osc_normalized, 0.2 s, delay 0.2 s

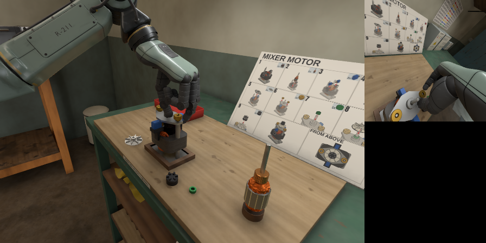R 647 82 160, 0 0 -100, 77 -64 0, 13, tips 20 33 148, 21 79 150, 8 52 90, -13 48 80. Camera 524 -346 350, 27 86 -43, 96 -29 2

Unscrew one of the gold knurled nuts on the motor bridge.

[0.000, 0.000, 0.000, 0.000, 0.000, 0.000, 0.91, 0.001, 0.008, 0.000, 0.000, -0.016, 0.001, 0.000, 0.000, 0.000, 0.000, 0.000, 0.000]
